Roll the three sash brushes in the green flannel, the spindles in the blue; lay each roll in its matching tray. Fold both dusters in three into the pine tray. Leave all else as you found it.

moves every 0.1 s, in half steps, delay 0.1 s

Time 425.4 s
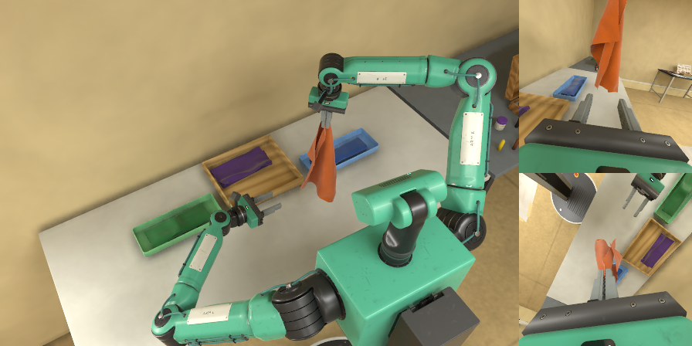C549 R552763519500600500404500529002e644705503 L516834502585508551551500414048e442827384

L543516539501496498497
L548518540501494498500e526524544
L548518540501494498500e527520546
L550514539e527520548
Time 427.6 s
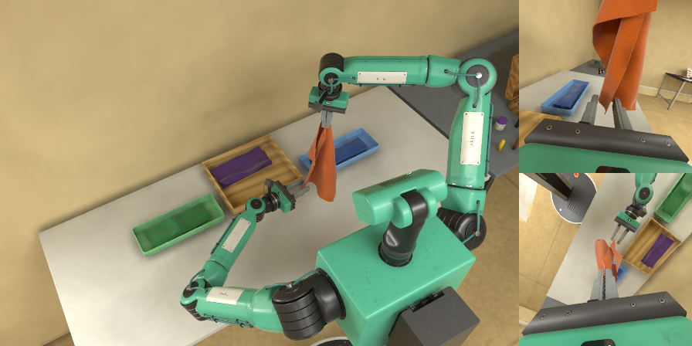C549 R552763520500600500404500529002e644705503 L542841523583505555555500416028e456837408

hold
L501498498500500500472
hold
hold
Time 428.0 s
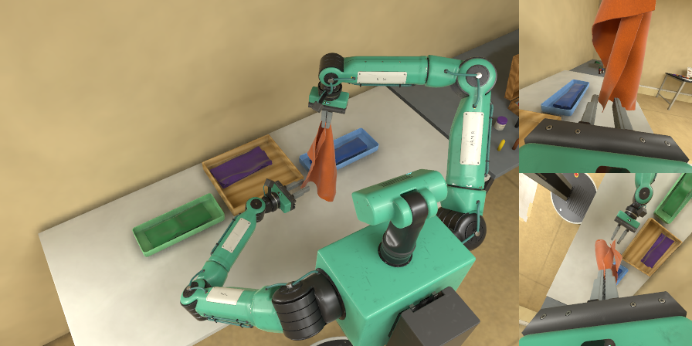C549 R552763520500600500404500529002e644705503 L542841523583506555555500416003e456837408

hold
hold
hold
hold
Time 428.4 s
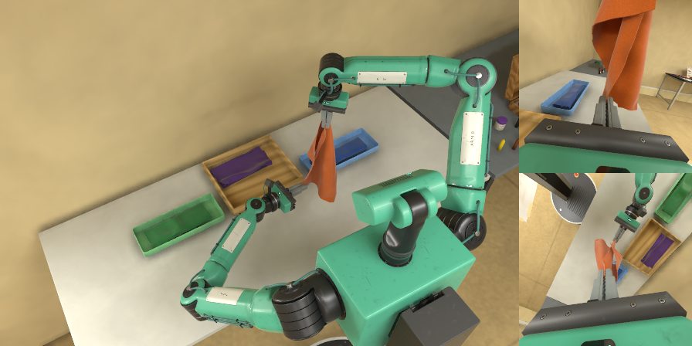C549 R552763520500600500404500529002e644705503 L542841523583506555555500416002e456837408

hold
hold
hold
hold
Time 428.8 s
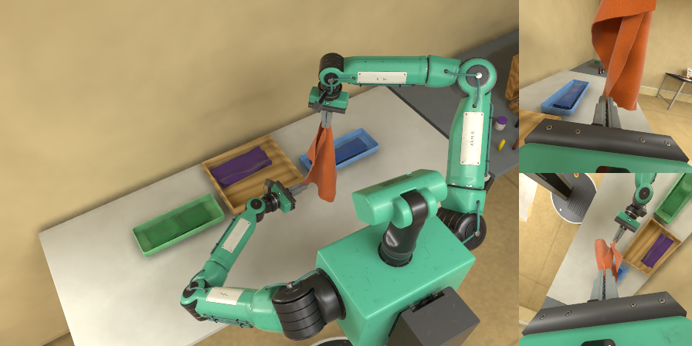C549 R552763520500600500404500529002e644705503 L542841523583506555555500416002e456837408

R504502499499502504500 L492496494497500503500e487482504
R505506503496506507500 L484496490494502508500e474468504
R510510505491512511500 L473496485491504511500e465454502
R511512509488514516500 L468496483490504514500
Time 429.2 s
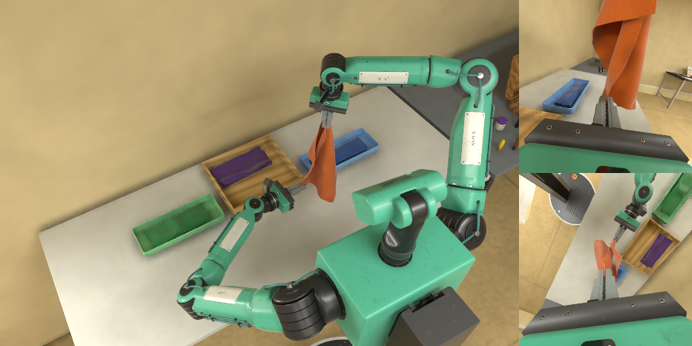C549 R552764520496600498405497531002e647707504 L539841522584510554554500416002e452831408

R514514510489514518500 L463494480488504516500
R513514509488514516500 L466494479488506516500
R512514507488516516500 L464492479488506516500
R511516507488516516500 L463492480488504516500
